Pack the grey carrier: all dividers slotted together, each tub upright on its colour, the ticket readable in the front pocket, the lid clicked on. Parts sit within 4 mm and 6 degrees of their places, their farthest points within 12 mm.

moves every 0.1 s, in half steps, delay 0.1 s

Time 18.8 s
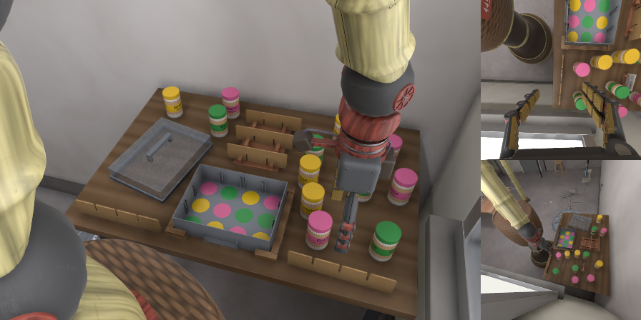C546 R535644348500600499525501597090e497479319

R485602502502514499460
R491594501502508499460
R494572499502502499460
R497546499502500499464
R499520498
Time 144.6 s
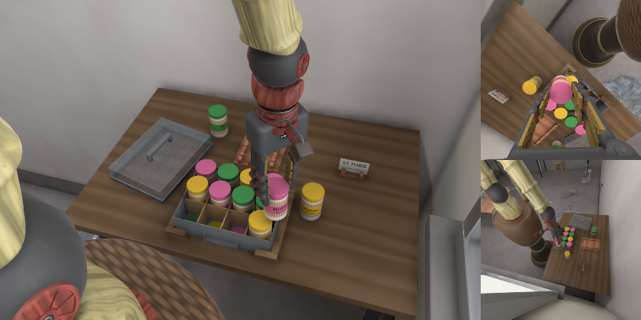C546 R506646371501600500411501454047e480484330

R424500502
R449500501
R476500499
R492498498
hold
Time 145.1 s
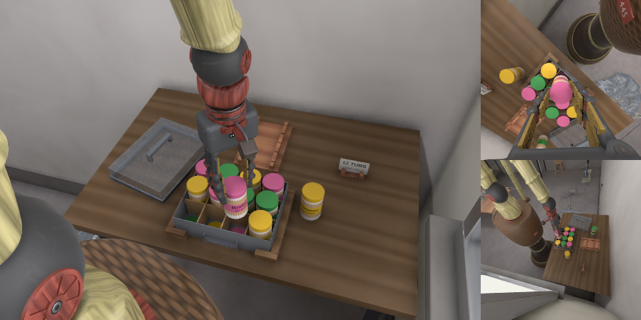C546 R489646373501600500411501454047e471482332

hold
R499512498
R500530500501500502500
R499546498
R501552497
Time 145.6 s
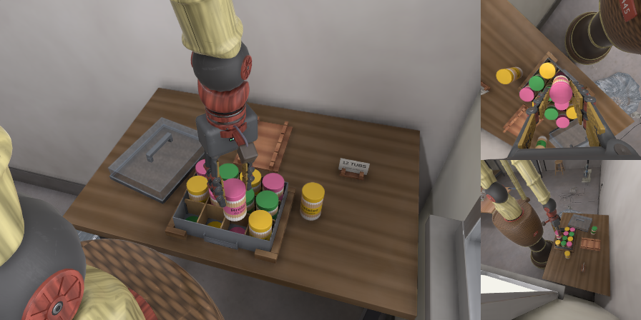C546 R489650373500600500411500454047e472485334

R501554497
R501552497
R500548496
R500544496
R501534497
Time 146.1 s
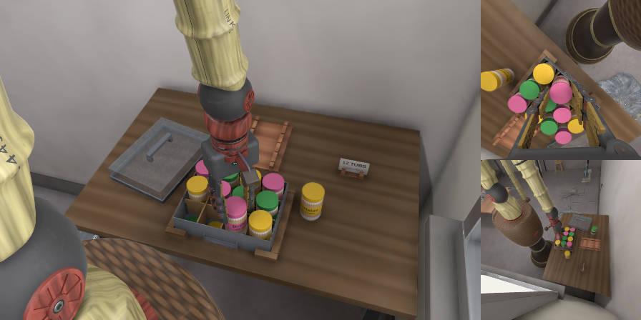C546 R489664373499600500411499454047e476495344

R501522497500500500514
R499508498
R499500498
hold
hold
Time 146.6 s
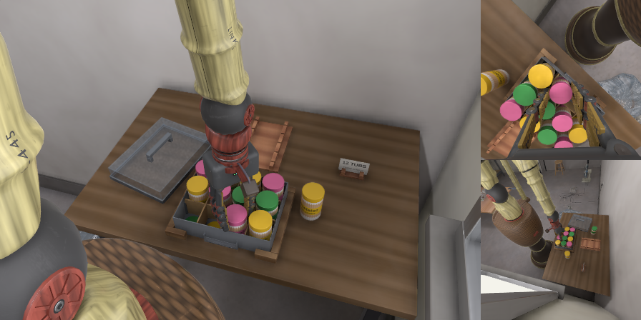C546 R489670373499600500411499454049e478500347

hold
hold
hold
R501482497
R501466497
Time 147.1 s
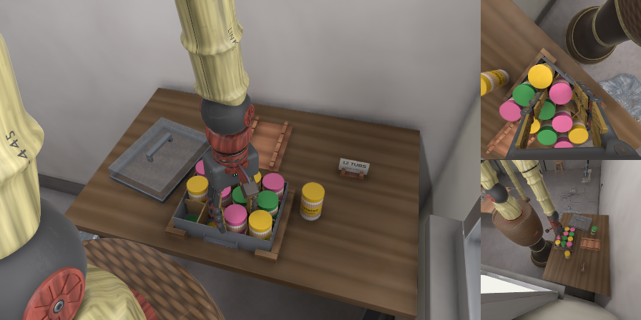C546 R489670373499600500411499454061e478500347

R504458500
R512462500
R536474509
R561484519
R582494527
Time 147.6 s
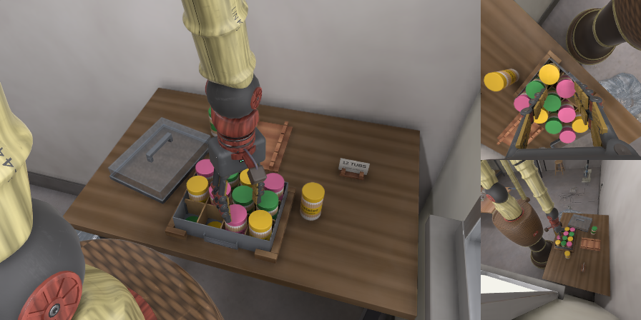C546 R494662374500600500411500454061e478494342

R593498530
R599498531
R598496529501500497500
R594496527
R584496526
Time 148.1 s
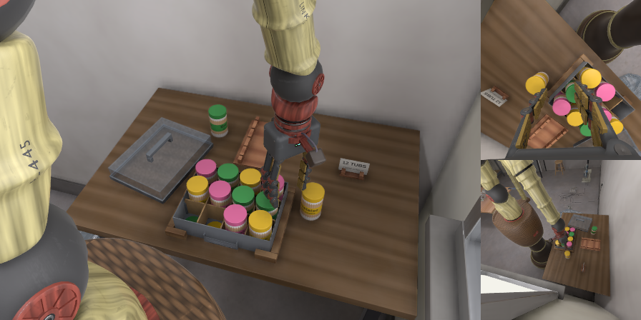C546 R518662383499600500411499454061e491498344

R566496520
R543496513
R521498504
hold
hold
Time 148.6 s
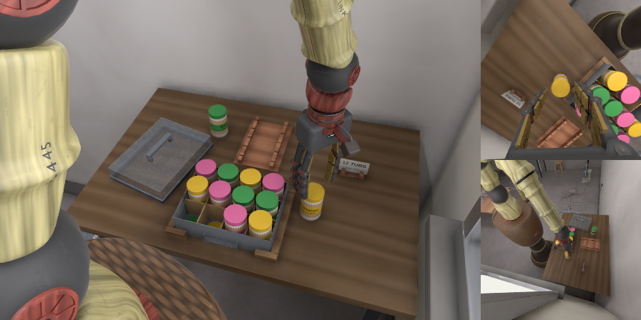C546 R531662387499600500411499454061e498502345

hold
R498508501
R499522503
R499532503
R501532502502500499484
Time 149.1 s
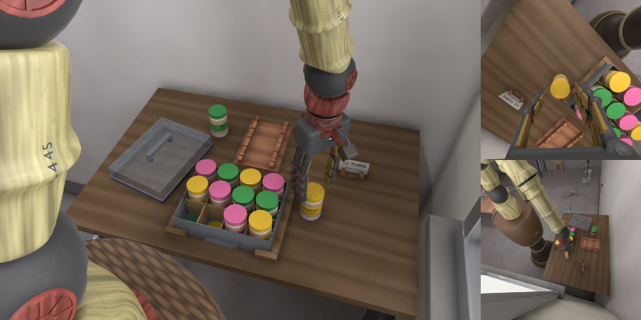C546 R531665388500600500411500454061e498504346

R499526498
R500516496
R501506497500500500500
hold
hold
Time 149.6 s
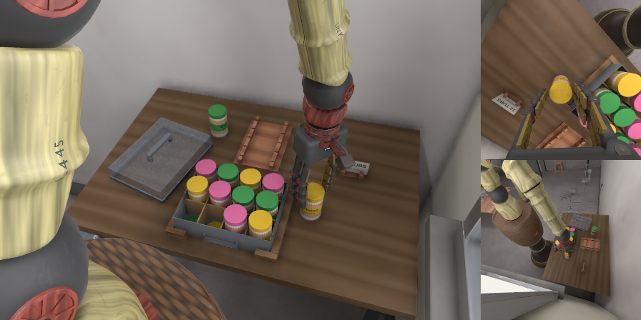C546 R531671388500600500411500454054e500509348

hold
hold
hold
R500480496
R498460497
R495430496
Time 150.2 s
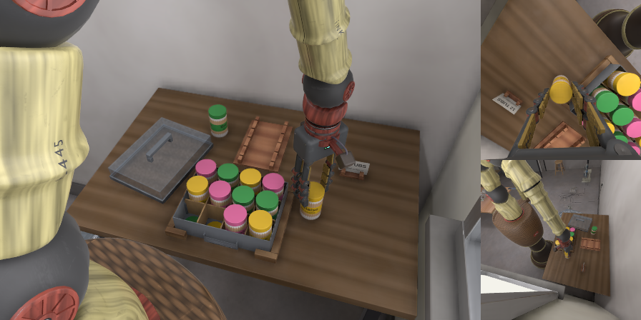C546 R531669388500600500411500454047e500508348

R487410494
R470400493
R448408487
R423434481
R405460479
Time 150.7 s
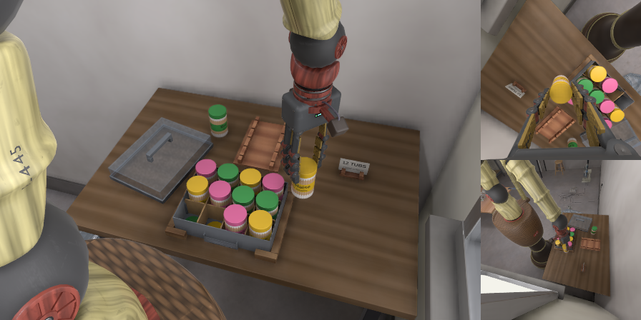C546 R523647386501600501411501454047e490492339

R395482478
R392494477
R393498474
R393498474
R397500477
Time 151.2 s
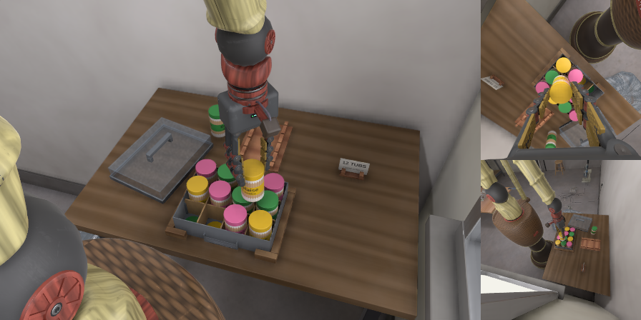C546 R495644381501600500411501454047e474484334

R405504479
R428510483
R453512489
R479508492
hold
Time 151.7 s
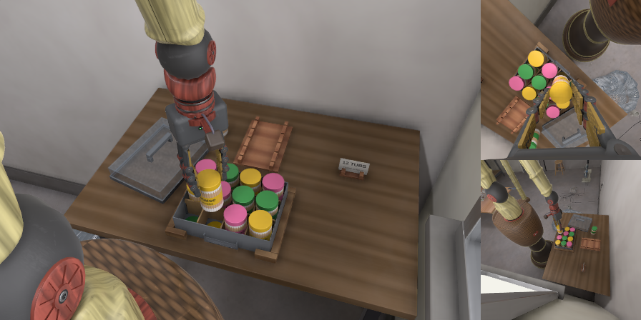C546 R476646377501600500411501454047e464482333

hold
R499496498501500502500
hold
hold
R502514499
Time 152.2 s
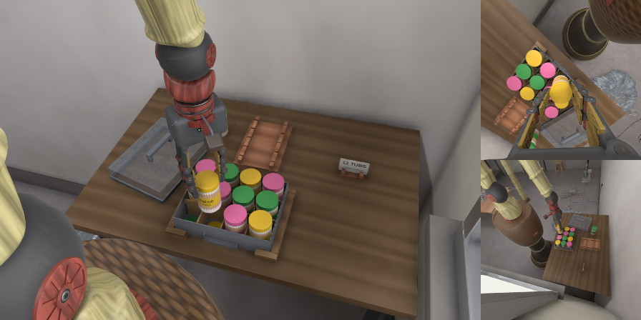C546 R476646377500600500411500454047e464482333

R502532499
R502546499
R499550498
R499554498
R500554496
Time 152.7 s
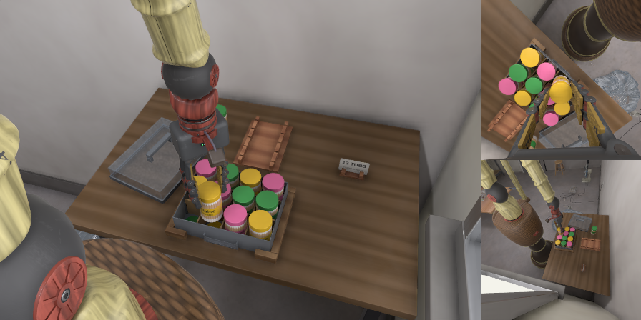C546 R476657377500600500411500454047e466489340

R500550496
R501542497
R501532497
R501522497502500499514
R501510497
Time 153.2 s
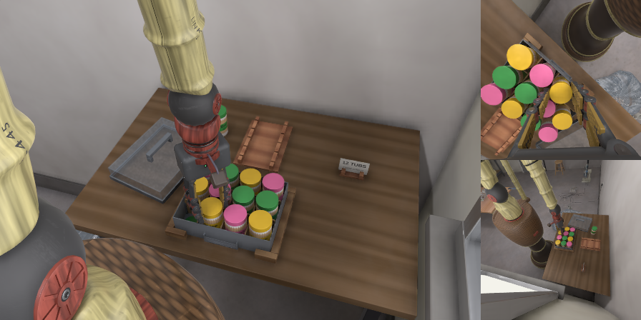C546 R476669377500600500411500454047e468499349

hold
hold
hold
hold
hold
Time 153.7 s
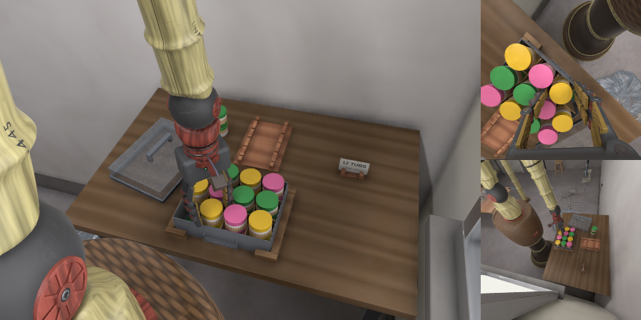C546 R476670377500600500411500454061e468500350

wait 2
R501480497
R499464498
R500458504
R500464512
R501474539
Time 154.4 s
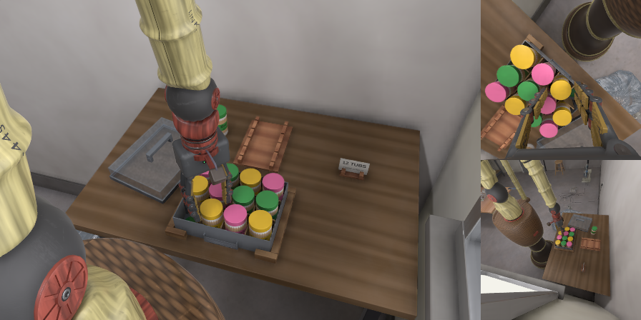C546 R476665377500600501411500454061e467496347

R500486568
R500494592
R500496603
R499496606
R498496604
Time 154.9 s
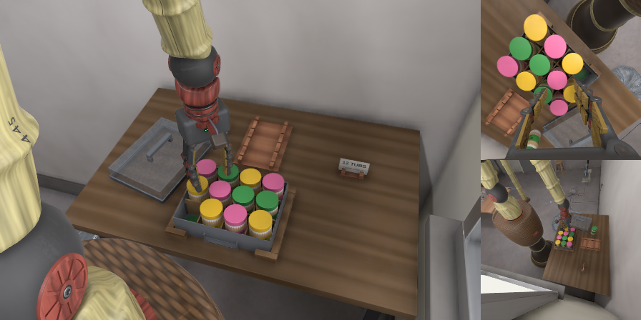C546 R476662396500600500411500454061e466498353

R500496603
R499496606
R499496606
R499496606
R500496603
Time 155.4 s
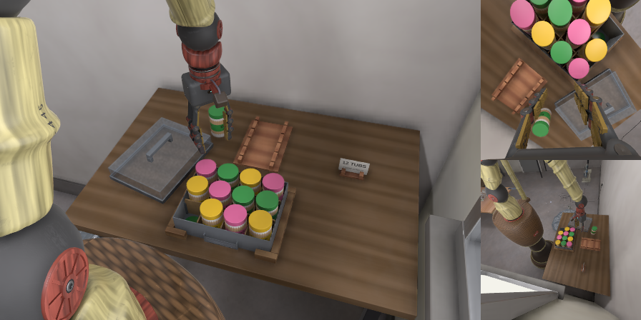C546 R476662425500600499411500454061e465507365

R500496603
R501496600
R500496592
R499496571
R499496545
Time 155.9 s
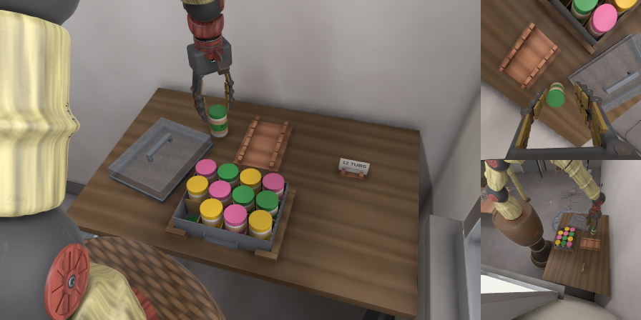C546 R476662452500600499411500454061e464520377

R500496519
R499494503
hold
hold
R501510497
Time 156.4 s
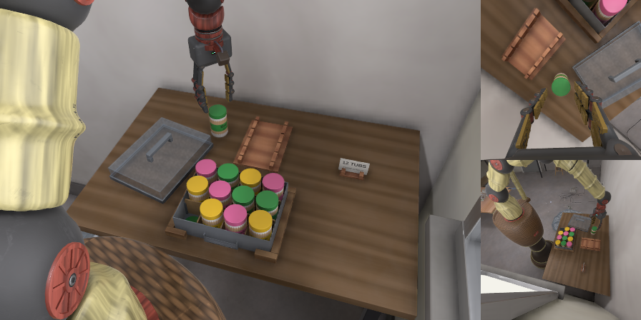C546 R475662459500600500411500454061e464523379

R501522497
R501532497
R501532497500500500483
R500526496
R500514496
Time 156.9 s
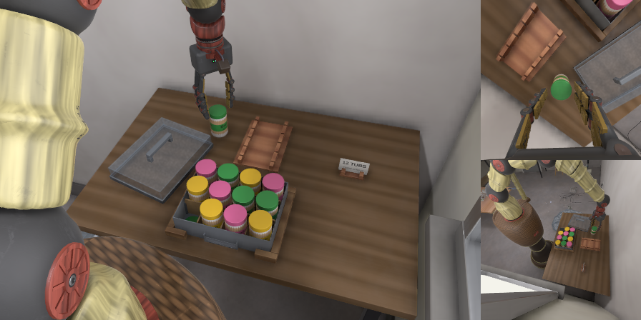C546 R476668459500600500411500454061e464528381

R500504496
hold
R501496497
hold
hold
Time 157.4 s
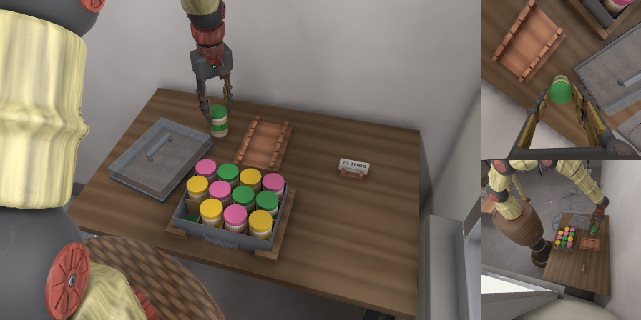C546 R475671459500600500411500454047e464529382

hold
hold
R501496497
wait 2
R501476494
R500454493
R498422482
R494408464
R490406438
